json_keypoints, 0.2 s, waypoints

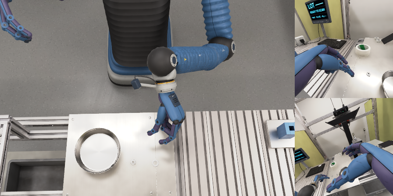R 608 -213 398, 48 79 -39, 87 -49 8, 116, tips 15 -27 139, 23 111 142, 6 111 142, -11 111 137. L 844 65 97, 53 -37 -77, -69 -71 -13, 17, tips 16 -16 145, 15 -61 142, 6 -35 80, -9 -32 70. Camera 1075 34 995, -37 0 -93, 2 100 0
{"right": {"points": [550.3, -307.6, 444.8, 548.3, -180.1, 392.3, 666.7, -246.6, 403.1], "thumb": [15.0, -27.0, 138.7], "index": [23.0, 110.7, 142.2], "middle": [6.1, 110.9, 142.1], "ring": [-10.6, 111.5, 137.5]}, "left": {"points": [780.2, 109.3, 189.2, 830.6, 51.9, 94.9, 856.4, 78.4, 99.9], "thumb": [16.2, -15.7, 144.7], "index": [14.8, -60.9, 142.2], "middle": [6.2, -35.3, 79.9], "ring": [-9.1, -31.6, 69.9]}}

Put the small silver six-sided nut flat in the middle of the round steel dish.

{"right": {"points": [550.0, -307.6, 445.1, 548.1, -180.1, 392.4, 666.5, -246.5, 403.5]}, "left": {"points": [796.7, 85.9, 170.7, 844.4, 33.6, 72.4, 868.4, 57.5, 77.3], "thumb": [14.3, -19.7, 144.7], "index": [14.3, -61.5, 142.2], "middle": [6.1, -34.2, 80.8], "ring": [-8.6, -31.7, 70.5]}}
